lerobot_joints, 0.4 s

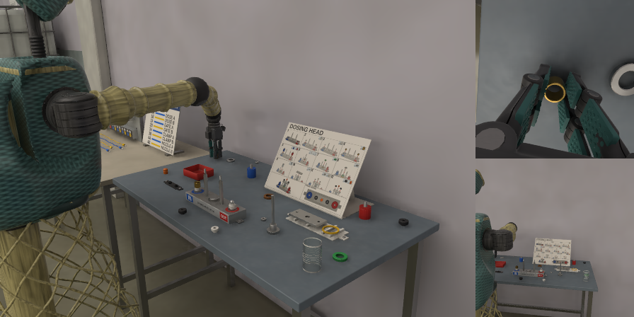R joints 92 -8 56 47 -64 -68 53, 903 195 28, 0 -1 -100, -7 -100 1, 22. Torso joints 731. Base. Camera -377 -1515 668, 61 73 -30, 76 -65 -4
{"j1.pos": 92.2, "j2.pos": -7.9, "j3.pos": 56.3, "j4.pos": 46.8, "j5.pos": -64.0, "j6.pos": -67.9, "j7.pos": 52.8, "grip.pos": 20, "t1.pos": 731.1, "forward.pos": 0.0, "left.pos": 0.0, "turn_left.pos": 0.0}

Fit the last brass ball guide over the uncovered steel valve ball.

{"j1.pos": 96.1, "j2.pos": -4.0, "j3.pos": 55.6, "j4.pos": 55.3, "j5.pos": -63.6, "j6.pos": -66.3, "j7.pos": 55.7, "grip.pos": 17, "t1.pos": 731.3, "forward.pos": 0.0, "left.pos": 0.0, "turn_left.pos": 0.0}
